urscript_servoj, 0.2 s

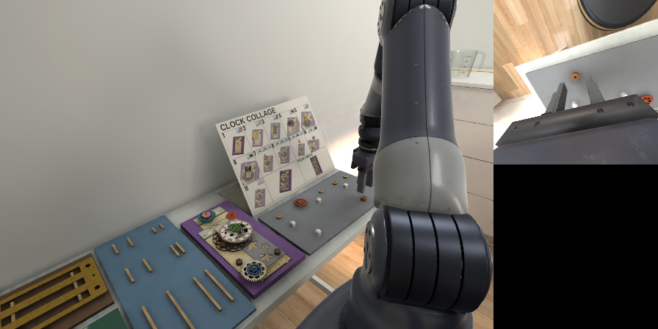R joints 55 50 80 0 50 -56, 343 -407 62, 0 0 -100, -1 100 0, 38. Torso joints 513. Base. Camera -15 310 537, 71 -54 -46, -63 -77 -7
servoj([0.9619, 0.8692, 1.4021, -0.0014, 0.8745, -0.9692])
rq_move(166)
set_torso([0.513])
set_base([0.000, 0.000, 0.0000])

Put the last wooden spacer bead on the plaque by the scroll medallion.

servoj([0.9656, 0.8802, 1.3981, -0.0069, 0.8635, -0.9692])
set_base([0.000, 0.000, -0.0004])
